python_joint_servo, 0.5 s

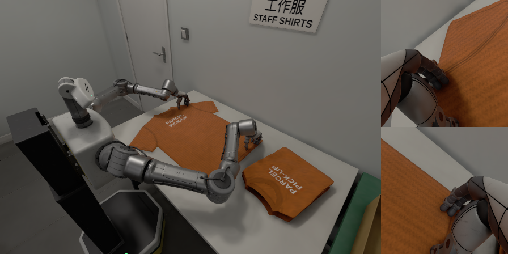R joints 50 68 -43 93 60 -64 35, 739 -445 17, 1 -1 -100, 100 0 1, 61, tips 12 12 134, 25 89 136, 6 89 135, -11 90 131. L joints 72 49 -69 101 49 -74 71, 746 147 17, 0 0 -100, -100 0 0, 61, tips 12 -12 135, 25 -89 135, 6 -89 135, -11 -90 131. Torso joints 534. Base. Camera -52 -774 792, 53 57 -63, 72 -70 -2
right.servo_j([0.876, 1.189, -0.751, 1.624, 1.050, -1.114, 0.616])
right.gripper.move(0.061)
right.move_thumb(0.012, 0.012, 0.134)
right.move_index(0.025, 0.089, 0.136)
right.move_middle(0.006, 0.089, 0.135)
right.move_ring(-0.011, 0.090, 0.131)
left.servo_j([1.256, 0.850, -1.199, 1.756, 0.855, -1.287, 1.243])
left.gripper.move(0.061)
left.move_thumb(0.012, -0.012, 0.135)
left.move_index(0.025, -0.089, 0.135)
left.move_middle(0.006, -0.089, 0.135)
left.move_ring(-0.011, -0.090, 0.131)
torso.move(0.534)
base.move(0.000, 0.000, 0.000)

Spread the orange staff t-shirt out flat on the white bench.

right.servo_j([0.860, 1.201, -0.747, 1.645, 1.050, -1.112, 0.626])
right.gripper.move(0.047)
right.move_thumb(0.014, 0.019, 0.134)
right.move_index(0.025, 0.082, 0.136)
right.move_middle(0.006, 0.080, 0.135)
right.move_ring(-0.011, 0.080, 0.131)
left.servo_j([1.247, 0.857, -1.199, 1.779, 0.848, -1.294, 1.255])
left.gripper.move(0.046)
left.move_thumb(0.014, -0.019, 0.134)
left.move_index(0.025, -0.080, 0.135)
left.move_middle(0.006, -0.080, 0.135)
left.move_ring(-0.011, -0.080, 0.131)
